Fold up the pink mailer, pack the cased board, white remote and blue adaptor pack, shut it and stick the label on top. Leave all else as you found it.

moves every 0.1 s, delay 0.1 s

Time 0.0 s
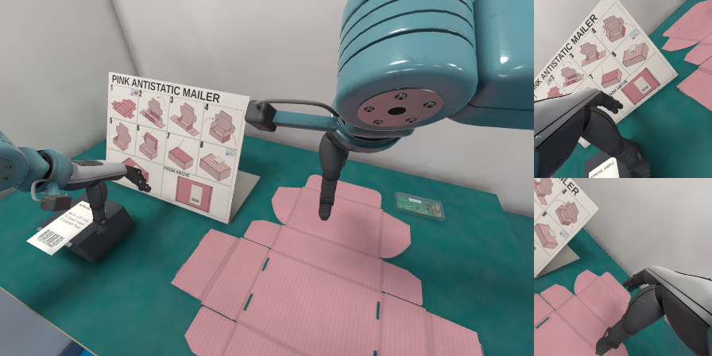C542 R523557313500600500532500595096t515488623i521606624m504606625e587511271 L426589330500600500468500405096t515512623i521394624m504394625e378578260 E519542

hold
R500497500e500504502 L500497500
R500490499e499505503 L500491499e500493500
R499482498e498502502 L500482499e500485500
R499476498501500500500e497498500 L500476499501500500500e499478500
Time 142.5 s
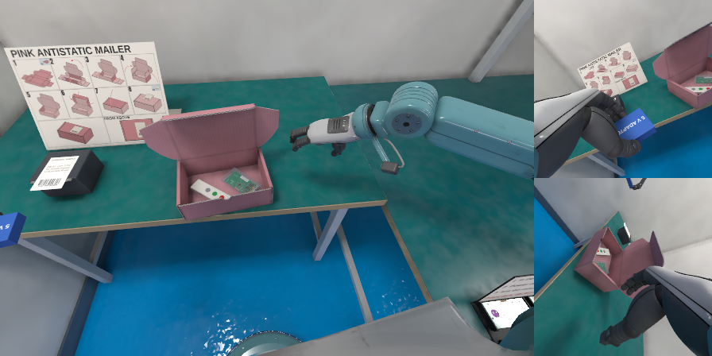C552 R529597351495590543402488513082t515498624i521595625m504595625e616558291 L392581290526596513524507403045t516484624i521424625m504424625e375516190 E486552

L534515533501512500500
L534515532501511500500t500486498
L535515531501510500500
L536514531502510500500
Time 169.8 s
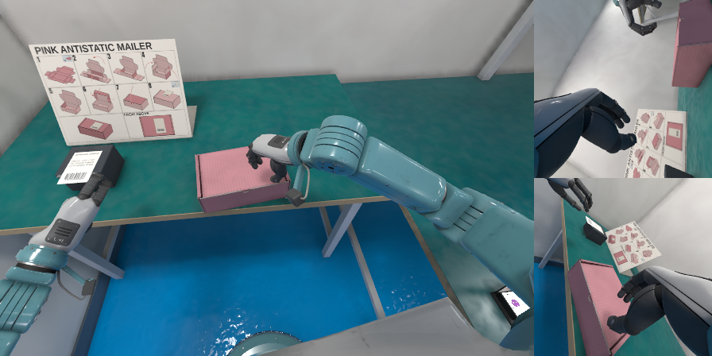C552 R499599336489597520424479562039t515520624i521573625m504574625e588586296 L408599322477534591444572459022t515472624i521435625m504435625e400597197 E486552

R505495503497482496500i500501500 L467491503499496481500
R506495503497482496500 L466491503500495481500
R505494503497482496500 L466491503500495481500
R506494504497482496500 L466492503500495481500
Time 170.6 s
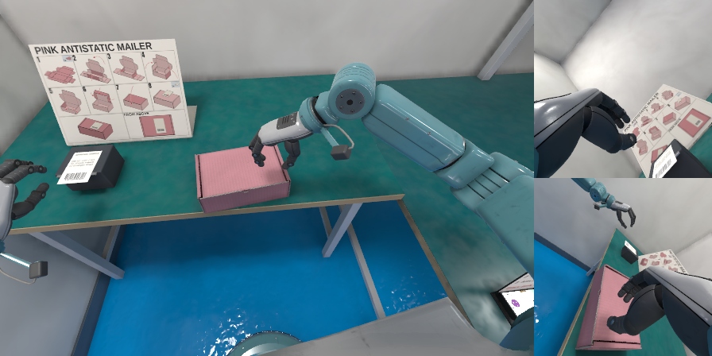C552 R504595338494600507401493515040t515520624i521574625m504574625e591574304 L380592324488546588495588453022t515472624i521435625m504435625e394593199 E486552

R506495503497482496500 L487497501500498493500
R504496502498485497500
R502498501 L500500500500500500500
hold
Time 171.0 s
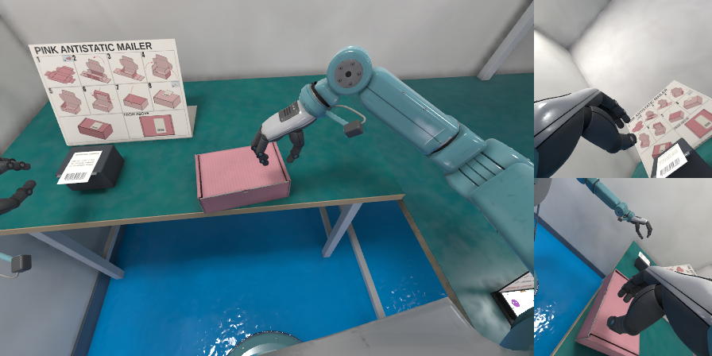C552 R506593339497600503400498492040t515520624i521574625m504574625e588570308 L375591324490547588505588453022t515472624i521435625m504435625e392592200 E486552

hold
L500523507
L499546513
L499555514
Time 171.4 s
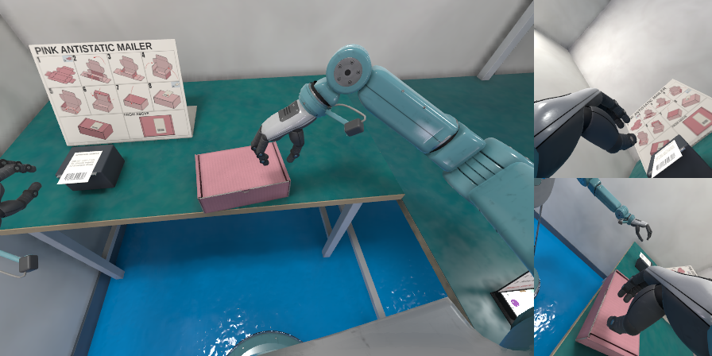C552 R506593339498600503400498492040t515520624i521574625m504574625e588570309 L375597326491547588505588454022t515472624i521435625m504435625e393593202 E486552

L499549513
L499537513
L499524514
L498512517
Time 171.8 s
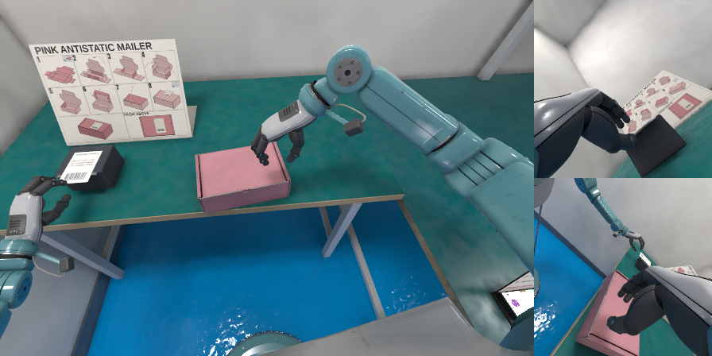C552 R506593339498600503400498492040t515520624i521574625m504574625e588570308 L374615332491546588505589454022t515472624i521435625m504435625e397598211 E486552

L498505519
L498501518
L498500515
L499499508
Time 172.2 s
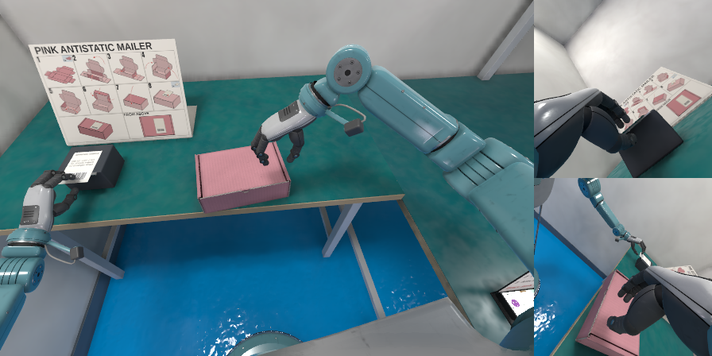C552 R506593339498600503400498492040t515520624i521574625m504574625e588570308 L374617339491546588505589454022t515472624i521435625m504435625e398599219 E486552

hold
L500500500
L500500500t500498500i500502500m500503500
Lt500496500i500505500m500505500
Lt500496500m500505500
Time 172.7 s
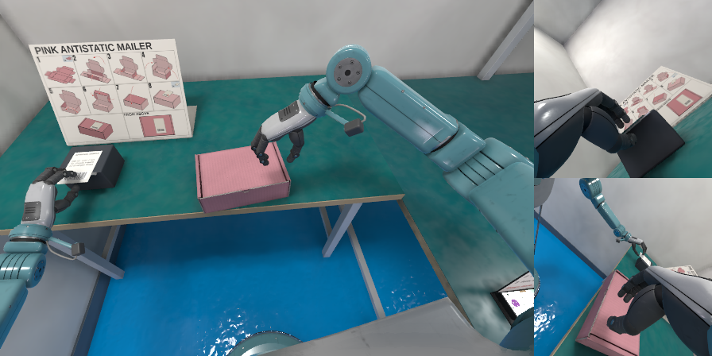C552 R506593339498600503400498492040t515520624i521574625m504574625e588570308 L373617340490547588505588454021t515472624i521435625m504435625e397598221 E486552

Lt500496500i500505500m500505500
Lt500496500i500505500m500505500
Lt500496500i500505500m500505500
Lt499496500i500505500m500505500
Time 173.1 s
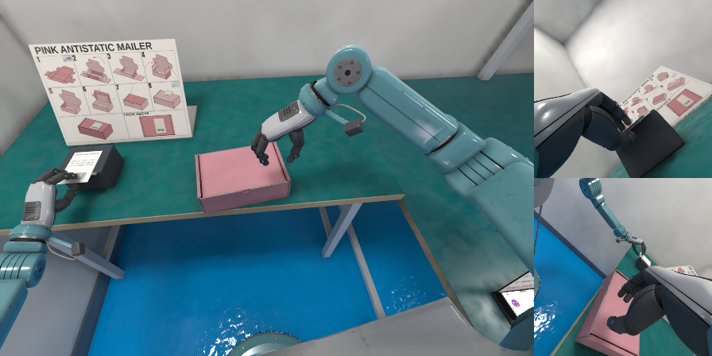C552 R506593339498600503400498492040t515520624i521574625m504574625e588570308 L373617340490547588505588454010t516467624i521441625m504442626e397598221 E486552

Lt499496500i500505500m500506500
Lt500496500m500501500
Lt500496500i500500499m500500499
Lt500495500
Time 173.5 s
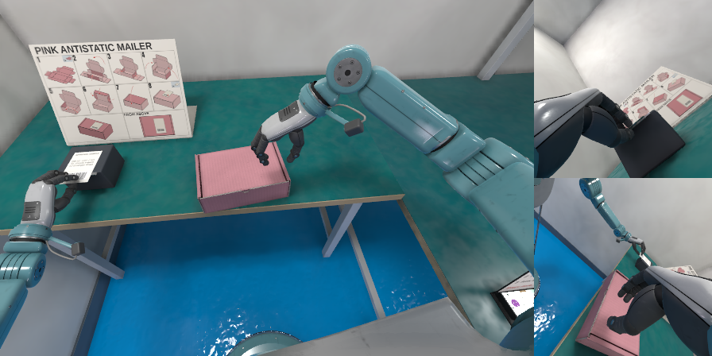C552 R506593339498600503400498492040t515520624i521574625m504574625e588570308 L373617341490546588505589454002t515463624i522446626m504446626e397598221 E486552

Lt500495500
Lt501495498i499506499m500504499
Lt501490496i499511497m500506498
Lt502486494i499514496m500508497
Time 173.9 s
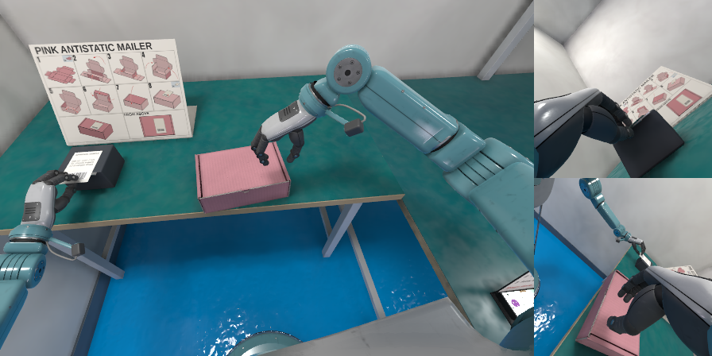C552 R506593339498600503400498492040t515520624i521574625m504574625e588570308 L373617340490547588505588454001t515460625i521444625m504444626e397598221 E486552

Lt502485494i499511496
L500499500
L500495499
L500488499
